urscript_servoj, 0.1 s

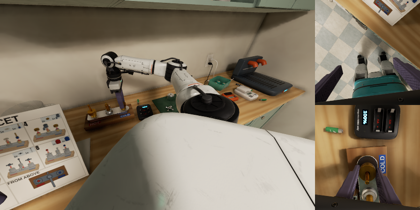R joints 75 71 -68 84 -96 97 163, 462 -488 91, 0 0 -100, -47 88 0, 40. L joints 126 19 -81 103 -52 100 -89, 304 28 325, 0 0 -100, 0 -100 0, 128. Torso joints 395. Base. Head -71 39. Camera 97 -81 495, 25 -73 -63, -95 -32 0
servoj([1.3013, 1.2406, -1.1844, 1.4650, -1.6705, 1.6890, 2.8531]) # right
rq_move(175) # right
servoj([2.2005, 0.3278, -1.4191, 1.7985, -0.8994, 1.7460, -1.5603]) # left
rq_move(0) # left
set_torso([0.395])
set_base([0.000, 0.000, 0.0000])
set_head([-1.2463, 0.6876])

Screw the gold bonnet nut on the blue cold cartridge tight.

servoj([1.3023, 1.2395, -1.1830, 1.4631, -1.6708, 1.6917, 2.8926]) # right
rq_move(145) # right
servoj([2.1995, 0.3282, -1.4197, 1.8001, -0.9001, 1.7446, -1.5597]) # left
set_base([0.000, 0.000, 0.0001])
